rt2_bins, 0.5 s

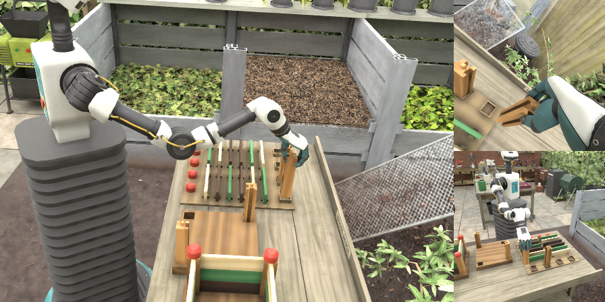R 633 -456 232, 0 0 -100, 91 -42 0, 22, tips 15 27 124, 21 64 126, 4 63 126, -13 56 121, -28 58 109. Base. Camera -214 -1418 1045, 43 73 -53, 87 -48 5

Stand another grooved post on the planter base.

0 128 127 128 128 128 128 236 128 128 128 128 128 128 128 128 128 128 128 128 128 128 128 85 108 114
